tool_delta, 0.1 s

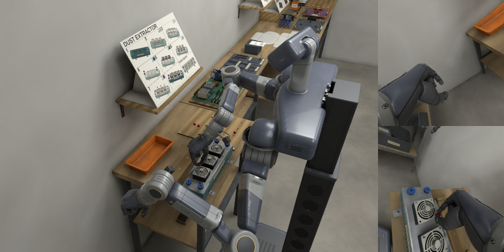R 33 967 1036, 0 100 0, -95 0 -32, 2, tips 15 34 124, 16 56 125, 7 45 62, -10 42 56, -22 41 51. L -184 911 723, 0 100 -1, 89 -1 -45, 11, tips 15 -29 125, 15 -65 126, 7 -44 74, -10 -40 66, -21 -39 60. Base. Camera 1064, -1 59 80, 100 1 0

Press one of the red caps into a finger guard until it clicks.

R500500503500500500498t501512496i502490496m500500500r500500500l500500500 L500500500500500500499t501500500i500500500m500500500r500500500l501500500 B500500500
